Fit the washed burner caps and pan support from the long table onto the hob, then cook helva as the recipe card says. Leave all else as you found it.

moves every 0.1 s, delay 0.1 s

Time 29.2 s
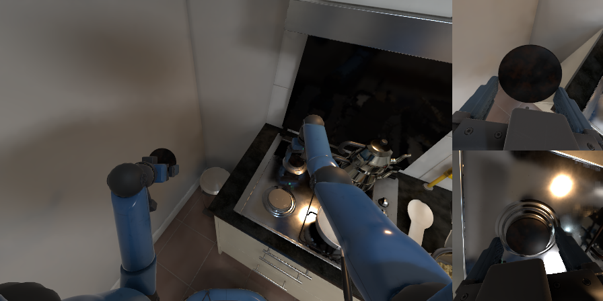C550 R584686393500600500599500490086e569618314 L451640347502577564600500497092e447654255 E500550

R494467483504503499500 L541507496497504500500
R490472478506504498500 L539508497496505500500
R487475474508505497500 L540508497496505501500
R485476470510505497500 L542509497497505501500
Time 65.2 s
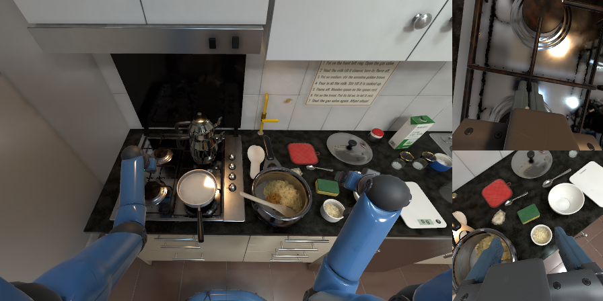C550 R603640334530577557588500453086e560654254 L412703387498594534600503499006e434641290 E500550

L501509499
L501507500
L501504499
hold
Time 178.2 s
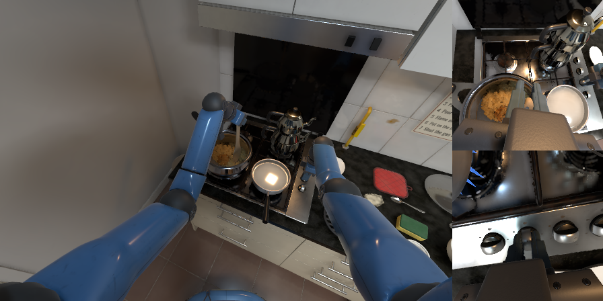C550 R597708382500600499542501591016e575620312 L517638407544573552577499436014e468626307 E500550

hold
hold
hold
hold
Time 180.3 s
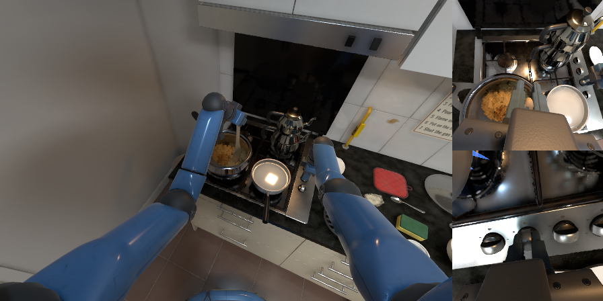C550 R597708382500600499542501591016e575620312 L517638407544573552577499436014e468626307 E500550

hold
hold
hold
hold
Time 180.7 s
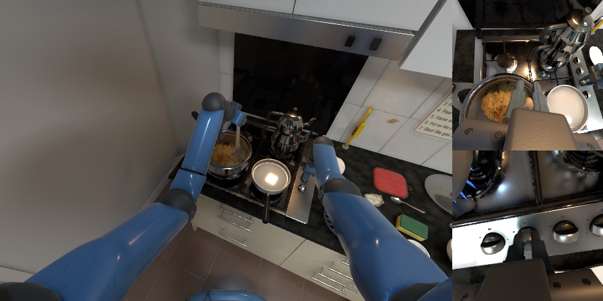C550 R597708382500600499542501591016e575620312 L517638407544573552577499436014e468626307 E500550

hold
hold
hold
hold
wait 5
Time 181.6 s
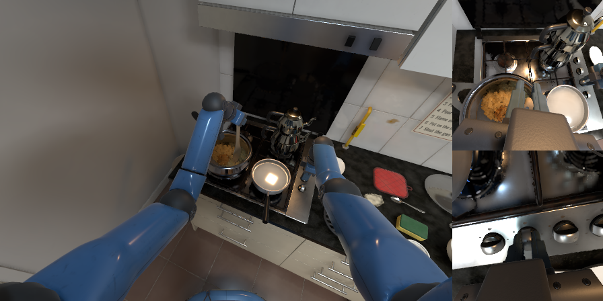C550 R597708382500600499542501591016e575620312 L517638407544573552577499436014e468626307 E500550

hold
hold
hold
hold
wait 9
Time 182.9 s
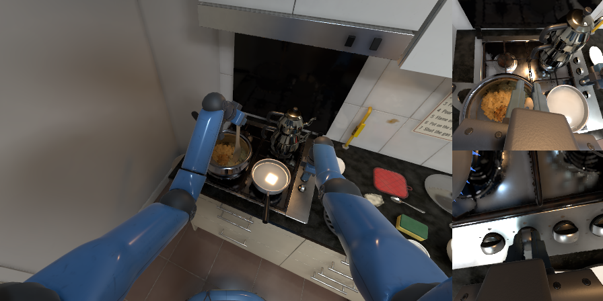C550 R597708382500600499542501591016e575620312 L517638407544573552577499436014e468626307 E500550

hold
hold
hold
hold
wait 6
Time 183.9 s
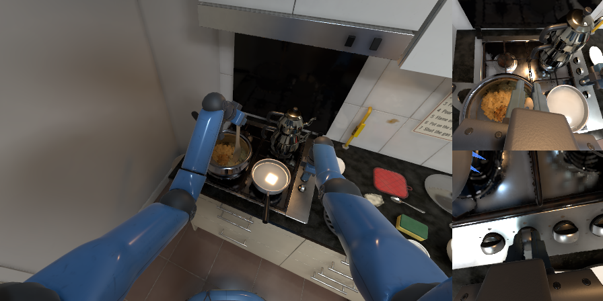C550 R597708382500600499542501591016e575620312 L517638407544573552577499436014e468626307 E500550

hold
hold
hold
hold
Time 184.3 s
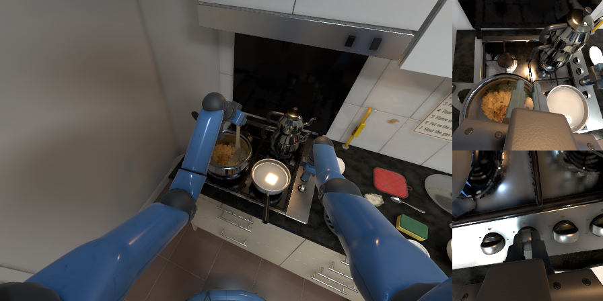C550 R597708382500600499542501591016e575620312 L517638407544573552577499436014e468626307 E500550

hold
hold
hold
hold
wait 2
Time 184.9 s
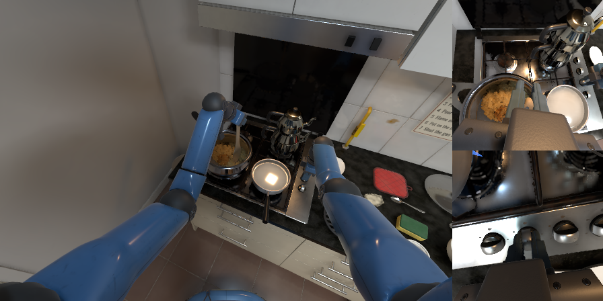C550 R597708382500600499542501591016e575620312 L517638407544573552577499436014e468626307 E500550

hold
hold
hold
hold
hold
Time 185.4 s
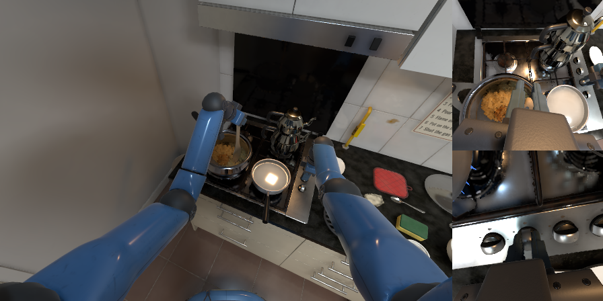C550 R597708382500600499542501591016e575620312 L517638407544573552577499436014e468626307 E500550

hold
hold
hold
hold
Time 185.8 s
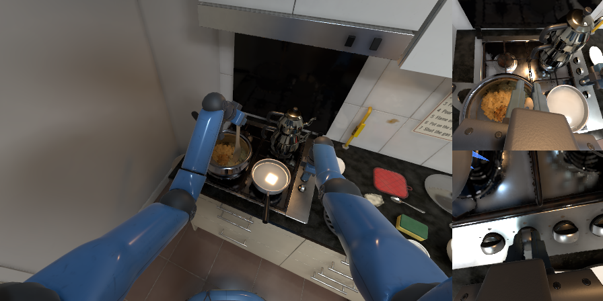C550 R597708382500600499542501591016e575620312 L517638407544573552577499436014e468626307 E500550

hold
hold
hold
hold
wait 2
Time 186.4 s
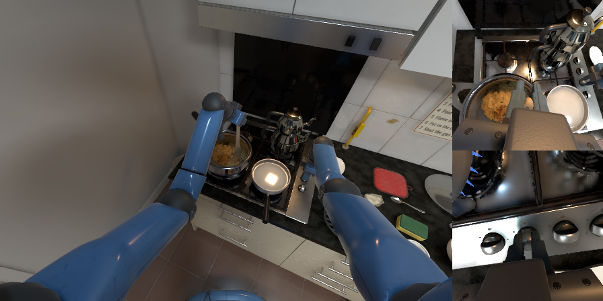C550 R597708382500600499542501591016e575620312 L517638407544573552577499436014e468626307 E500550

hold
hold
hold
hold
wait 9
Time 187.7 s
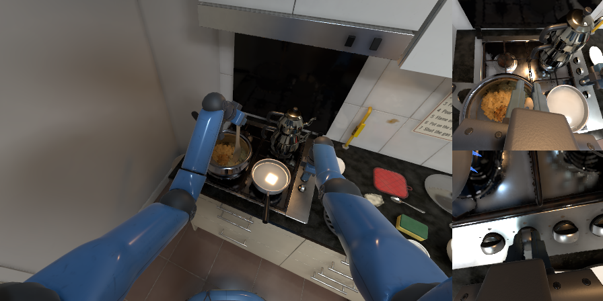C550 R597708382500600499542501591016e575620312 L517638407544573552577499436014e468626307 E500550

hold
hold
hold
hold
hold
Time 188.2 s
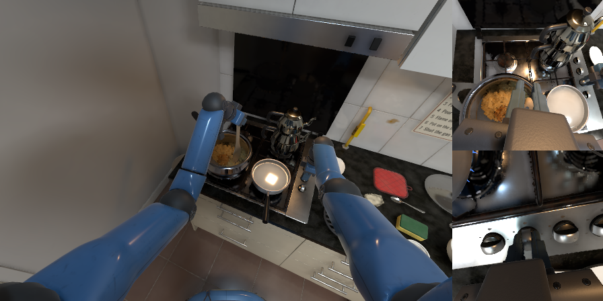C550 R597708382500600499542501591016e575620312 L517638407544573552577499436014e468626307 E500550

hold
hold
hold
hold
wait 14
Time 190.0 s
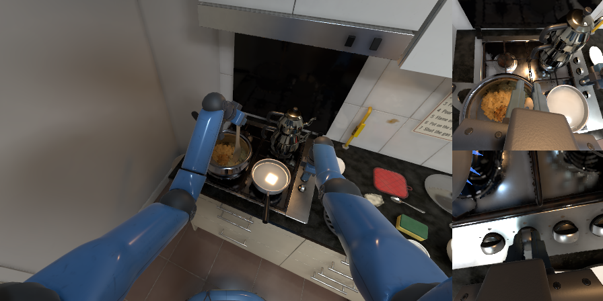C550 R597708382500600499542501591016e575620312 L517638407544573552577499436014e468626307 E500550

hold
hold
hold
hold
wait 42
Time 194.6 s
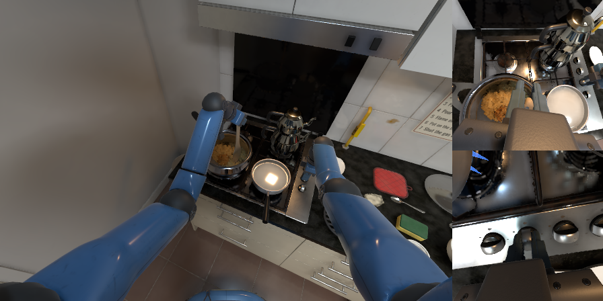C550 R597708382500600499542501591016e575620312 L517638407544573552577499436014e468626307 E500550

hold
hold
hold
hold
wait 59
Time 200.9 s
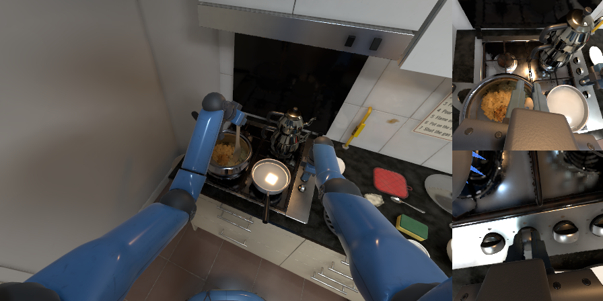C550 R597708382500600499542501591016e575620312 L517638407544573552577499436014e468626307 E500550

hold
hold
hold
hold
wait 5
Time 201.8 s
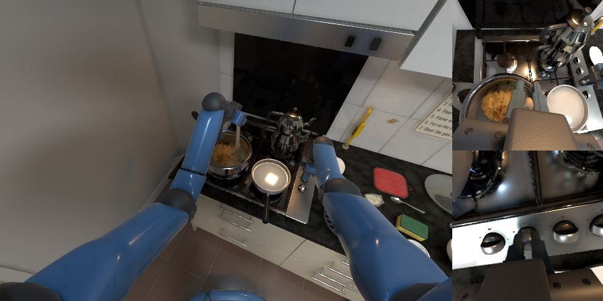C550 R597708382500600499542501591016e575620312 L517638407544573552577499436014e468626307 E500550

hold
hold
hold
hold
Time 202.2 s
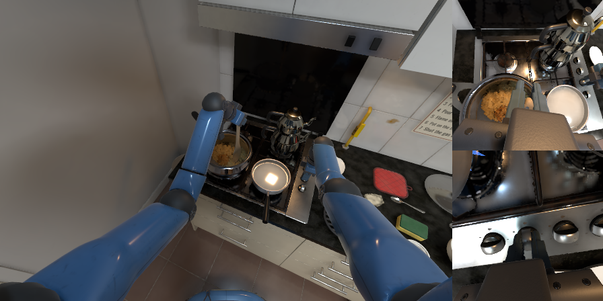C550 R597708382500600499542501591016e575620312 L517638407544573552577499436014e468626307 E500550

hold
hold
hold
hold
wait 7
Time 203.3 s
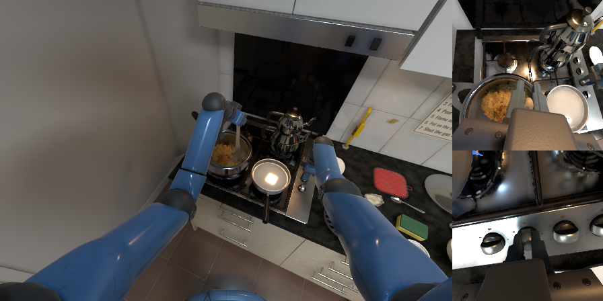C550 R597708382500600499542501591016e575620312 L517638407544573552577499436014e468626307 E500550

hold
hold
hold
hold
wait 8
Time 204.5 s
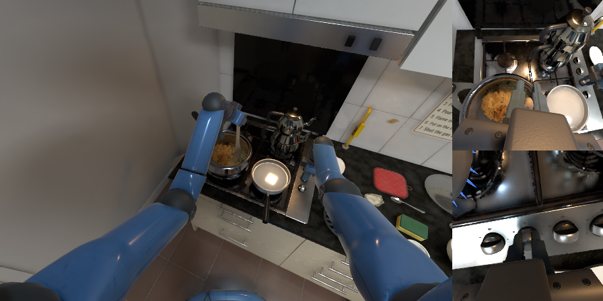C550 R597708382500600499542501591016e575620312 L517638407544573552577499436014e468626307 E500550

hold
hold
hold
hold
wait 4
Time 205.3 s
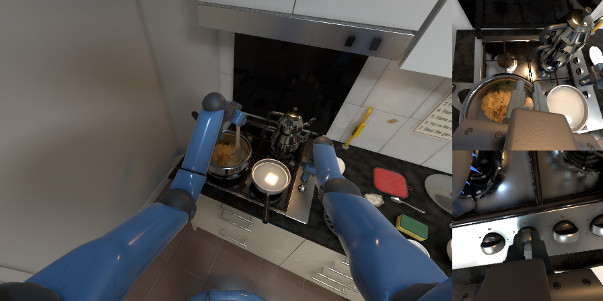C550 R597708382500600499542501591016e575620312 L517638407544573552577499436014e468626307 E500550

hold
hold
hold
hold
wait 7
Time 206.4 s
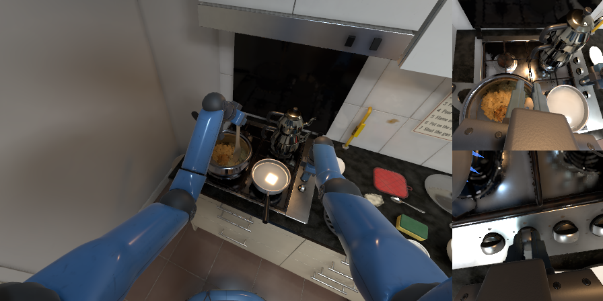C550 R597708382500600499542501591016e575620312 L517638407544573552577499436014e468626307 E500550

hold
hold
hold
hold
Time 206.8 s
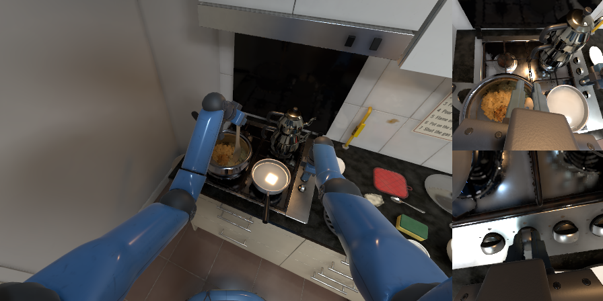C550 R597708382500600499542501591016e575620312 L517638407544573552577499436014e468626307 E500550

hold
hold
hold
hold
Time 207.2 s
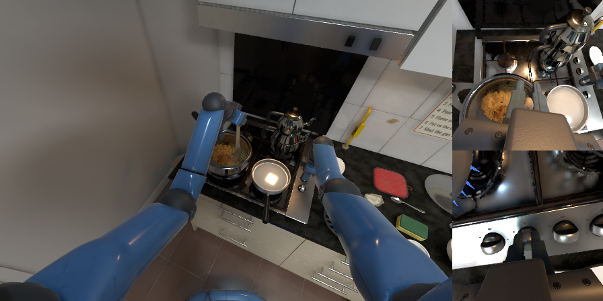C550 R597708382500600499542501591016e575620312 L517638407544573552577499436014e468626307 E500550

hold
hold
hold
hold
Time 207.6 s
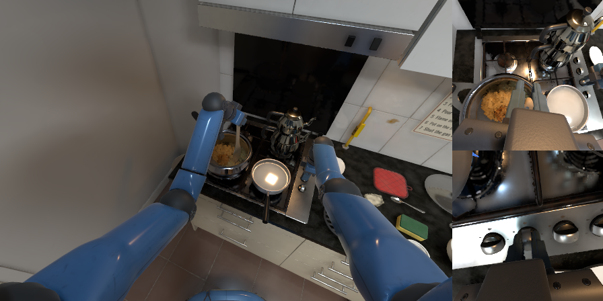C550 R597708382500600499542501591016e575620312 L517638407544573552577499436014e468626307 E500550

hold
hold
hold
hold
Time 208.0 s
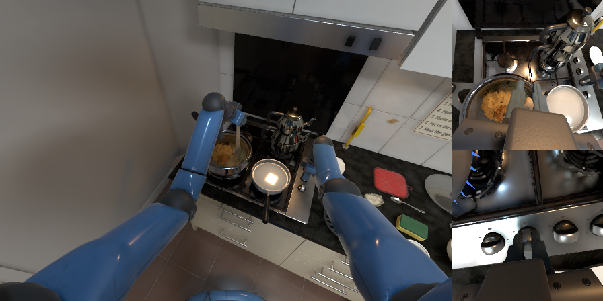C550 R597708382500600499542501591016e575620312 L517638407544573552577499436014e468626307 E500550

hold
hold
hold
hold
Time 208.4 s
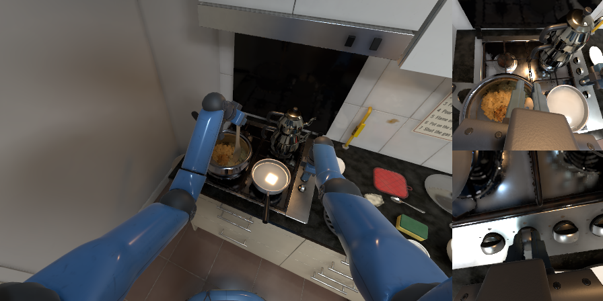C550 R597708382500600499542501591016e575620312 L517638407544573552577499436014e468626307 E500550

hold
hold
hold
hold
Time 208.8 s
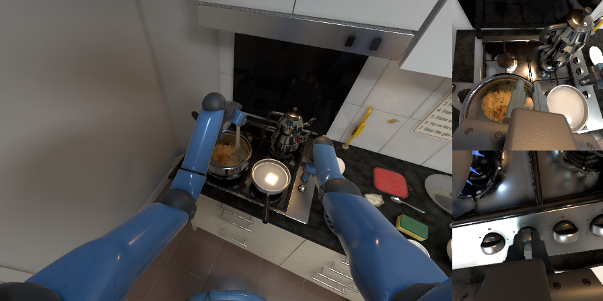C550 R597708382500600499542501591016e575620312 L517638407544573552577499436014e468626307 E500550

hold
hold
hold
hold
hold
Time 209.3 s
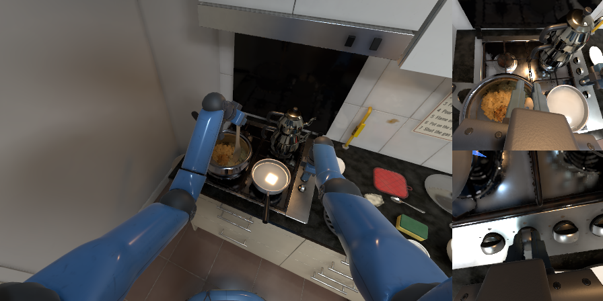C550 R597708382500600499542501591016e575620312 L517638407544573552577499436014e468626307 E500550

hold
hold
hold
hold
hold
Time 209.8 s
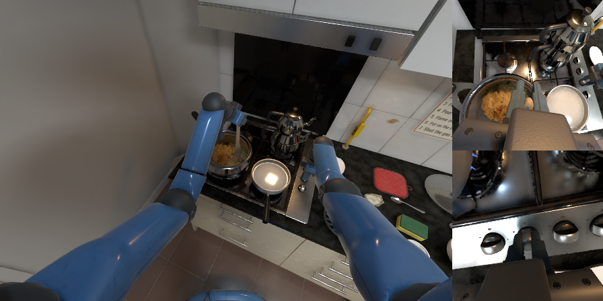C550 R597708382500600499542501591016e575620312 L517638407544573552577499436014e468626307 E500550

hold
hold
hold
hold
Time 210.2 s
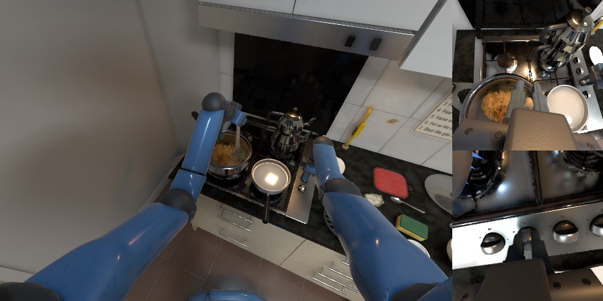C550 R597708382500600499542501591016e575620312 L517638407544573552577499436014e468626307 E500550

hold
hold
hold
hold
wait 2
